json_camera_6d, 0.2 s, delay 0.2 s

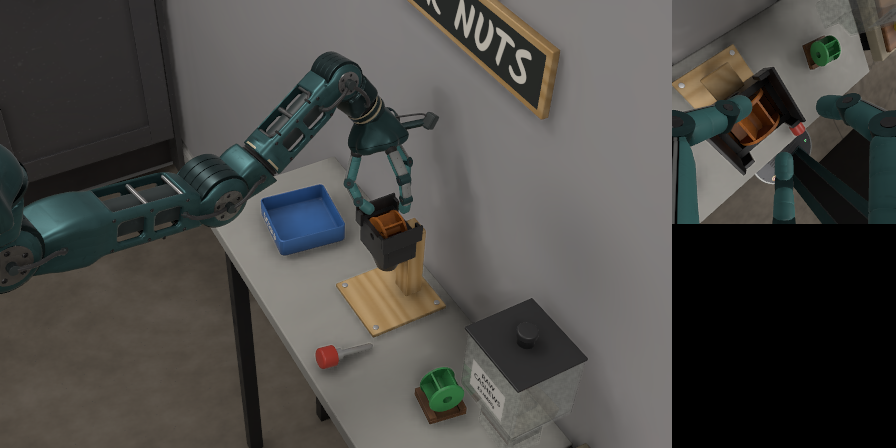R 94 -39 1627, 23 93 27, -56 36 -75, 63, tips 0 -40 153, 35 20 153, -35 20 152. Base. Camera 1343, 0 -73 -69
{"arm": {"position": [0.094, -0.039, 1.627], "rotation": [0.794, -0.020, -0.608, -0.563, 0.356, -0.746], "gripper": 0.063, "thumb": [0.000, -0.040, 0.153], "index": [0.035, 0.020, 0.153], "middle": [-0.035, 0.020, 0.152]}, "base": [0.000, 0.000, 0.000]}

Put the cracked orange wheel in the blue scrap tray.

{"arm": {"position": [0.094, -0.036, 1.630], "rotation": [0.793, -0.021, -0.609, -0.564, 0.356, -0.745], "gripper": 0.063, "thumb": [0.000, -0.040, 0.153], "index": [0.035, 0.021, 0.153], "middle": [-0.035, 0.020, 0.152]}, "base": [0.000, 0.000, 0.000]}
